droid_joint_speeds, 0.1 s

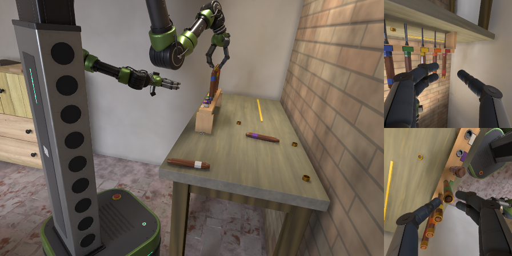R joints -12 15 111 -22 -96 -149, 556 -161 1030, -6 3 -100, -88 47 6, 27, tips 0 -22 145, 12 22 146, -12 22 146. L joints -43 -19 92 -92 -60 7, 482 43 900, 90 -38 -19, 40 92 4, 35, tips 0 27 146, 12 -26 146, -12 -25 147. Torso joints 698. Base. Camera -363 -863 1181, 68 61 -39, 69 -72 8

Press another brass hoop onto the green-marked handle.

[0.00, 0.00, 0.00, 0.00, 0.00, 0.00, 0.94, 0.000, 0.033, 0.001, 0.000, -0.032, 0.001, 0.000, -0.032, 0.001, 0.00, 0.00, 0.00, 0.00, 0.00, 0.00, 0.72, 0.000, 0.000, 0.000, 0.000, 0.000, 0.000, 0.000, 0.000, 0.000, 0.000, 0.000, 0.000, 0.00]
